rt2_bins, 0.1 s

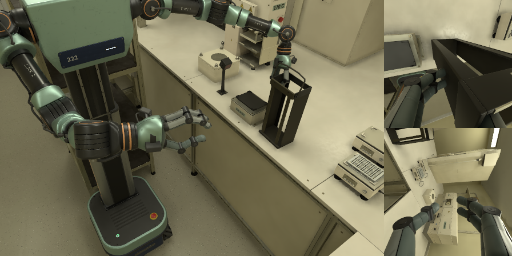R 697 67 561, 29 95 -15, 8 13 99, 33, tips 0 -25 146, 12 24 147, -12 25 146. L 377 725 258, 27 -21 -94, 95 -10 30, 0, tips 0 7 145, 12 -11 146, -12 -9 146. Camera 1095 -219 1008, -62 41 -67, 55 84 0

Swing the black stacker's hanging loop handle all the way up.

0 128 128 128 128 128 128 188 128 128 128 128 128 128 128 128 128 128 128 128 128 128 128 255 128 128 128 128 128 128 128 128 128
